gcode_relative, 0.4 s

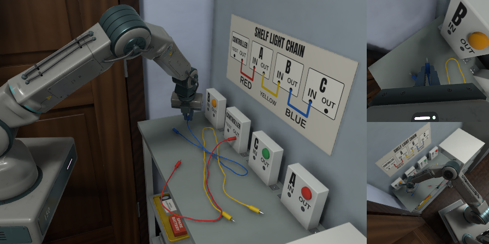R 548 426 60, 9 40 -91, 97 -23 0, 10. Base. Camera 474 -627 637, 4 87 -49, 100 -5 1

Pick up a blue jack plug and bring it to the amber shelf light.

G91 G1 X14.3 Y3.1 Z5.1 A0.2 B-0.4 C-16.1 S0.4
